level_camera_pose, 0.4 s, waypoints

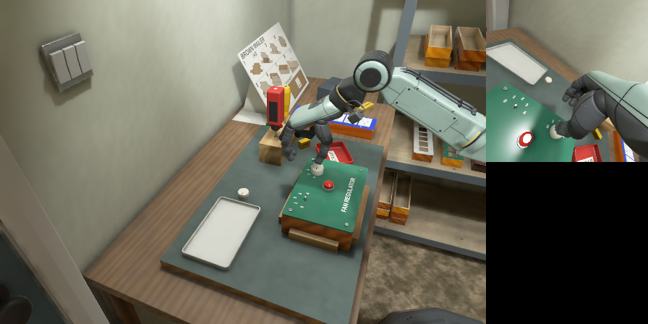R 131 504 691, -1 100 0, -91 -1 41, 50, tips 20 21 148, 31 90 150, 8 91 150, -13 48 80. Base. Camera 649, -3 60 80, 100 6 0
R533626423499600500409499541050t500500500i500500500m500500500r500500500 B500500500

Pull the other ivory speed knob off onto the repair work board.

R541632423500600500409500541051m500499500r500500499
